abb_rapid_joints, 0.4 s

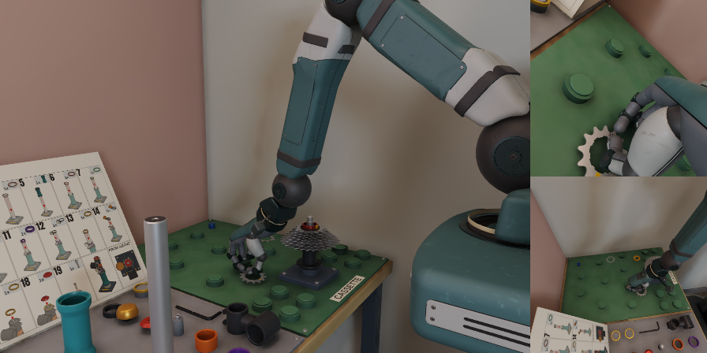R joints 8 43 122 -22 0, 558 -51 6, 0 0 -100, 99 -13 0, 1, tips 18 35 107, 20 56 107, 6 44 63. Torso joints 646. Base. Camera 4 632 405, 58 -79 -20, -81 -59 -1
MoveAbsJ [7.6,42.8,122.1,-21.8,0.1], vmax, fine, tool0;
g_MoveTo 0.5;
Set_thumb [17.8,34.7,106.6];
Set_index [19.6,56.1,107.1];
Set_middle [6.3,44.4,62.7];
Set_torso [645.9];
Set_base [0.0,0.0,0.0];

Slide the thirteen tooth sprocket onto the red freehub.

MoveAbsJ [7.8,40.8,122.1,-19.8,-0.1], vmax, fine, tool0;
g_MoveTo 0.0;
Set_thumb [18.6,42.1,102.2];
Set_index [20.5,48.5,102.5];
Set_middle [6.3,44.5,62.7];
